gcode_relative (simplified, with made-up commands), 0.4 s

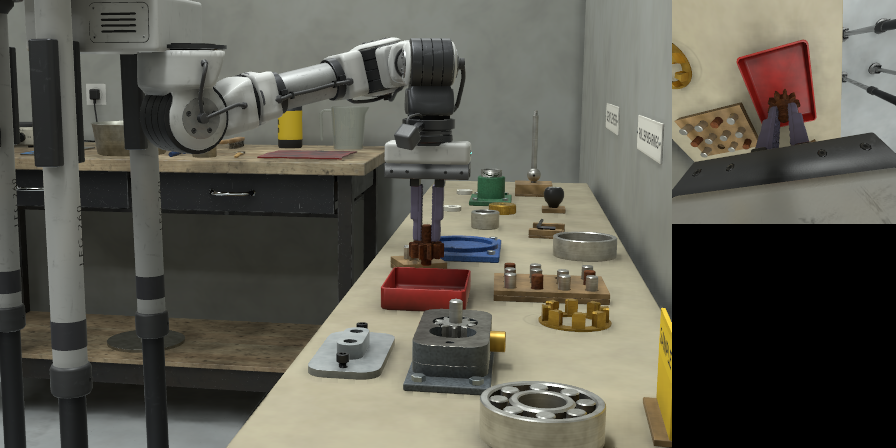R 618 -110 953, 0 0 -100, -100 0 0, 13. Base. Camera 738 -1409 1167, -18 97 -16, 98 18 0

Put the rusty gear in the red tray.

G91 G1 X-0.5 Y-1.1 Z-34.7 A0.0 B-0.4 C-0.1 S0.0
